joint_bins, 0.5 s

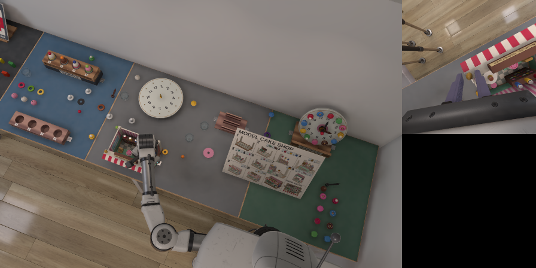R joints -110 98 91 83 -91 -97 43, 419 550 157, -17 4 -98, 27 96 0, 26. Torso joints 648. Base. Camera 99 235 1643, 34 9 -94, 33 -94 3

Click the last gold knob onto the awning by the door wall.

122 146 112 162 107 111 98 60 128 128 128 128
